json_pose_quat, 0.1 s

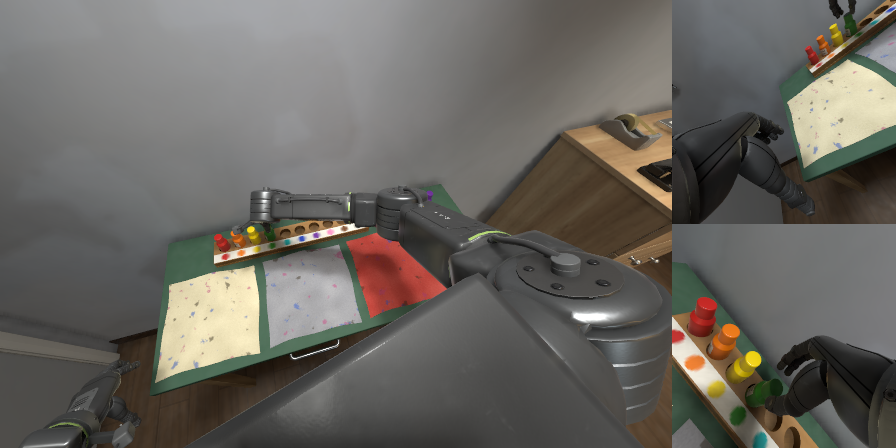R 589 -43 898, 0 0 -100, 100 0 0, 37, tips 13 15 105, 20 64 106, 5 64 105, -8 33 55, -17 33 50. L 300 302 937, 0 0 -100, -100 0 0, 81, tips 13 10 103, 18 -89 104, 3 -90 105, -11 -90 102, -24 -88 86. Base. Head -28 55. Camera 116 -33 1500, 51 -27 -82, -47 -88 0
{"right": {"position": [0.589, -0.043, 0.898], "rotation": [0.001, -0.706, -0.708, 0.002], "gripper": 0.037, "thumb": [0.013, 0.015, 0.105], "index": [0.020, 0.064, 0.106], "middle": [0.005, 0.064, 0.105], "ring": [-0.008, 0.033, 0.055], "little": [-0.017, 0.033, 0.050]}, "left": {"position": [0.300, 0.302, 0.937], "rotation": [0.001, 0.707, -0.707, 0.001], "gripper": 0.081, "thumb": [0.013, 0.010, 0.103], "index": [0.018, -0.089, 0.104], "middle": [0.003, -0.090, 0.105], "ring": [-0.011, -0.090, 0.102], "little": [-0.024, -0.088, 0.086]}, "base": [0.000, 0.000, 0.000], "head": [-0.490, 0.958]}

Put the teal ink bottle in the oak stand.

{"right": {"position": [0.584, -0.064, 0.929], "rotation": [0.001, -0.709, -0.705, 0.002], "gripper": 0.038, "thumb": [0.013, 0.014, 0.105], "index": [0.020, 0.065, 0.106], "middle": [0.005, 0.065, 0.105]}, "head": [-0.491, 0.958]}
